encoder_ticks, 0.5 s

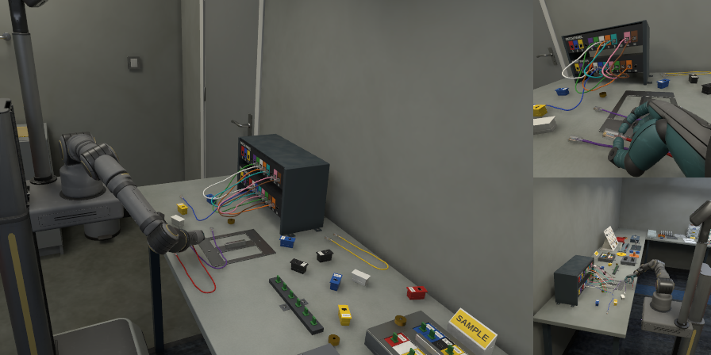R joints 84 76 22 50 31 87 -62, 324 -368 43, 4 77 -64, 100 -5 1, 1, tips 15 30 90, 16 50 92, 5 37 53. Torso joints 587. Base. Camera -11 -1476 706, 44 82 -36, 89 -45 5
2999,2912,2293,2615,2401,3035,1338,1,15,30,90,16,50,92,5,37,53,587,0,0,2048

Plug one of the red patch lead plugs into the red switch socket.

3163,2833,2391,2764,2629,3012,1587,0,16,45,81,18,34,82,5,38,53,586,0,0,2048
